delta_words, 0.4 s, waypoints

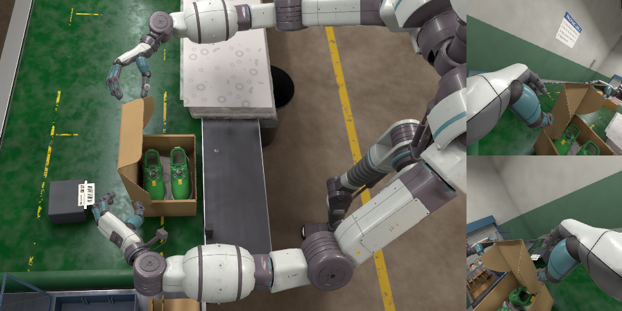R -224 1234 962, 11 50 -86, -95 -21 -24, 56, tips 21 20 153, 29 97 155, 6 96 155. L -204 1237 576, 4 50 86, 96 21 -17, 56, tips 21 -20 153, 30 -96 154, 6 -96 155. Base. Camera 1480, 7 85 52, 100 -8 0

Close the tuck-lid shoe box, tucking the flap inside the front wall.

R right 5 down 3 near 47 open 1t500500500i500501500m500500500 L right 5 down 2 away 43 tipaway 0 open 1t500500500i500499500 B500500500
